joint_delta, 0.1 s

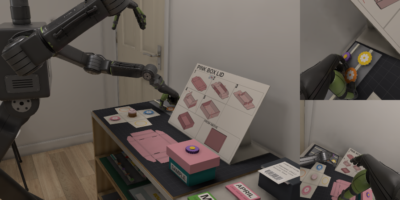R joints 121 6 -77 91 -96 103 -97, 422 62 1245, 0 0 -100, 100 0 0, 96, tips 15 -12 123, 21 106 124, 4 106 125, -13 107 122, -28 104 102. L joints 57 25 -63 66 38 -56 34, 650 161 820, 0 0 -100, -99 11 0, 26, tips 16 -18 107, 17 -73 108, 6 -43 68, -10 -40 61, -21 -40 55. Torso joints 433. Base. Camera 168 -1205 1362, 25 91 -32, 96 -26 0

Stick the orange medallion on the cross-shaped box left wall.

L501505501510502493501485t500495498i501505499m500500497r500499497l500500499 B500500500
